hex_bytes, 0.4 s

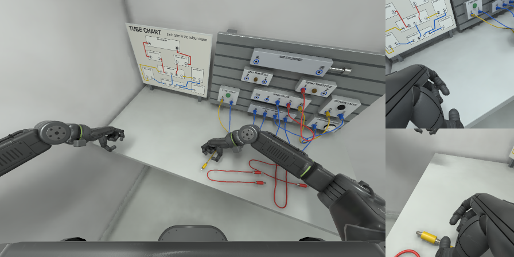R 69 572 292, -32 85 -42, -79 0 61, 12, tips 14 22 91, 14 56 91, 5 37 62, -9 34 55, -18 33 50. L -290 492 307, 34 93 -15, -40 0 -92, 14, tips 14 -21 90, 14 -59 91, 5 -37 62, -8 -34 56, -18 -33 51. Base. Head 0 52. Camera 613, 0 78 62, 100 0 0

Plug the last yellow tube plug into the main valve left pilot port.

7F68049B18128077E5E028008037F48047F28017F3801810800800800800800800800800800800800800D25800800800800800800800800800800800800800800800800800800800800
